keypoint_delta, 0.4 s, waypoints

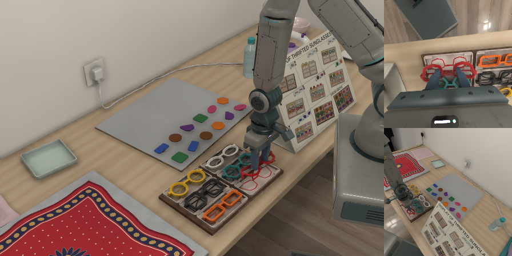R 182 858 997, 0 100 0, -69 0 -73, 39. Base. Camera 1719, -1 59 81, 100 2 0

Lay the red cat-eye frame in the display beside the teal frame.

R497502502475499470528499527 B502500499
